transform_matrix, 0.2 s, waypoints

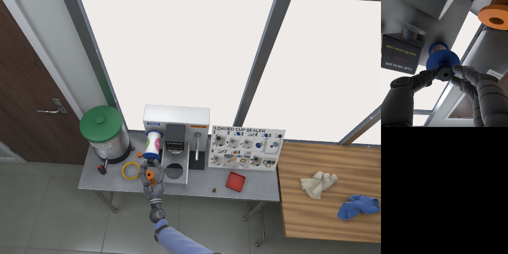R 810 -383 238, 97 23 11, -18 92 -34, 30, tips 0 -26 176, 15 27 178, -15 26 177. Base. Camera 289 -586 1550, 50 1 -86, 5 -100 3
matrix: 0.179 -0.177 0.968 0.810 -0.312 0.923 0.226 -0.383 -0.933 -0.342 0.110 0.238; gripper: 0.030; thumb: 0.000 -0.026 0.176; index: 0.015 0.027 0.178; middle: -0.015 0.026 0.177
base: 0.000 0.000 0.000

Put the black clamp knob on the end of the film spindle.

matrix: 0.179 -0.177 0.968 0.810 -0.149 0.968 0.204 -0.383 -0.973 -0.181 0.147 0.238; gripper: 0.016; thumb: 0.000 -0.010 0.170; index: 0.015 0.014 0.174; middle: -0.015 0.012 0.173
base: 0.000 0.000 0.001
